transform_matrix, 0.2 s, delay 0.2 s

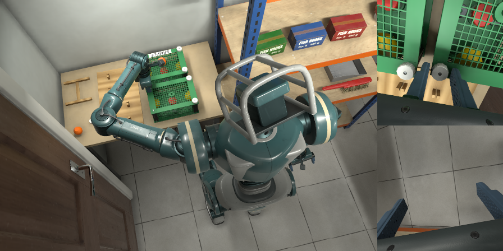R 56 -376 435, -29 -25 -92, -7 97 -24, 110. L 471 333 916, 0 0 -100, -100 2 0, 33. Base. Camera -309 253 2205, 39 -4 -92, -22 -97 -5
right matrix: -0.954 -0.067 -0.293 0.056 0.008 0.968 -0.249 -0.376 0.300 -0.240 -0.923 0.435; gripper: 0.110
left matrix: -0.023 -1.000 0.000 0.471 -1.000 0.023 -0.004 0.333 0.004 0.000 -1.000 0.916; gripper: 0.033
base: 0.000 0.000 0.000

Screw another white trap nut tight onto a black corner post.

right matrix: -0.954 -0.067 -0.293 0.056 0.008 0.968 -0.249 -0.375 0.300 -0.240 -0.923 0.435
left matrix: 0.672 -0.740 0.003 0.471 -0.740 -0.672 -0.006 0.334 0.006 0.002 -1.000 0.917
